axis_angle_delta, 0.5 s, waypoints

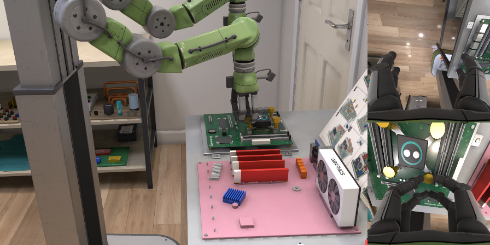R 443 6 68, 1 1 -100, 27 -96 -1, 17, tips 19 -16 146, 18 16 146, -18 6 142, -18 -6 143. L 435 356 169, 0 0 -100, 13 -99 0, 126, tips 18 74 147, 18 -74 147, -18 -74 147, -18 74 147. Base. Camera 368 -1186 588, -8 91 -41, 100 7 -4

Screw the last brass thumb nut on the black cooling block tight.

right position: 0.7 1.9 0.0; rotation: 0.02 0.00 -1.00 67.0; gripper: 0.2; thumb: 0.0 0.6 -0.2; index: 0.0 -0.8 -0.2; middle: 0.0 0.2 0.1; ring: 0.0 -0.3 0.1
left position: 0.0 0.0 0.0; rotation: 0.20 -0.10 -0.97 0.4
base: 0.0 0.0 0.0
